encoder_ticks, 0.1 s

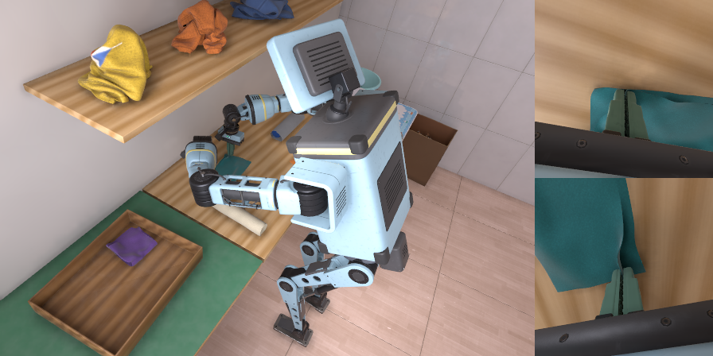R joints 99 19 -87 66 -102 80 129, 589 -118 22, -4 3 -100, 99 14 -3, 2. L joints 100 19 -92 72 78 -76 58, 571 96 17, -1 -4 -100, 7 -100 4, 2. Torso joints 399. Base. Camera -138 975 1149, 31 -65 -69, -85 -51 10
3176,2259,1054,2795,893,2959,3518,2,3189,2263,1005,2865,2941,1179,2709,2,399,0,0,2048

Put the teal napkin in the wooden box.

3177,2253,1052,2784,892,2961,3515,17,3190,2268,1005,2869,2941,1179,2708,17,398,0,0,2048
